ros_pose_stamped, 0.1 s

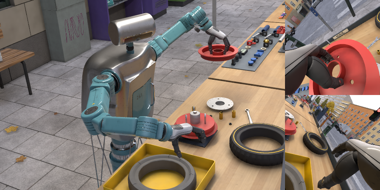R 589 -438 203, 23 30 -93, 56 73 38, 85, tips 15 -3 125, 21 96 125, 4 97 126. L 441 323 283, 0 0 -100, -94 -34 0, 50, tips 15 -13 124, 21 -78 125, 4 -79 126. Base. Camera 1064 -1564 1020, -45 78 -44, 88 47 -8
right_pose: {position: {x: 0.5888, y: -0.4380, z: 0.2031}, orientation: {x: 0.316, y: 0.929, z: 0.183, w: 0.063}}
right_gripper: {position: 0.0847}
right_thumb: {thumb_x: 0.0151, thumb_y: -0.0031, thumb_z: 0.1245}
right_index: {index_x: 0.0210, index_y: 0.0964, index_z: 0.1254}
right_middle: {middle_x: 0.0037, middle_y: 0.0969, middle_z: 0.1255}
left_pose: {position: {x: 0.4408, y: 0.3231, z: 0.2826}, orientation: {x: 0.819, y: -0.573, z: -0.001, w: 0.001}}
left_gripper: {position: 0.0504}
left_thumb: {thumb_x: 0.0149, thumb_y: -0.0132, thumb_z: 0.1244}
left_index: {index_x: 0.0209, index_y: -0.0783, index_z: 0.1251}
left_middle: {middle_x: 0.0043, middle_y: -0.0788, middle_z: 0.1256}
base: {forward: 0.0000, left: 0.0000, turn_left: 0.000}

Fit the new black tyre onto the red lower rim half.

right_pose: {position: {x: 0.6040, y: -0.4009, z: 0.2034}, orientation: {x: 0.312, y: 0.929, z: 0.187, w: 0.064}}
right_gripper: {position: 0.0848}
right_thumb: {thumb_x: 0.0151, thumb_y: -0.0031, thumb_z: 0.1246}
right_index: {index_x: 0.0209, index_y: 0.0966, index_z: 0.1254}
right_middle: {middle_x: 0.0038, middle_y: 0.0971, middle_z: 0.1255}
left_pose: {position: {x: 0.4406, y: 0.3228, z: 0.2844}, orientation: {x: 0.819, y: -0.573, z: -0.001, w: 0.001}}
left_gripper: {position: 0.0356}
left_thumb: {thumb_x: 0.0172, thumb_y: -0.0432, thumb_z: 0.1183}
left_index: {index_x: 0.0199, index_y: -0.0593, index_z: 0.1212}
left_middle: {middle_x: 0.0047, middle_y: -0.0677, middle_z: 0.1231}
base: {forward: 0.0001, left: 0.0000, turn_left: 0.000}
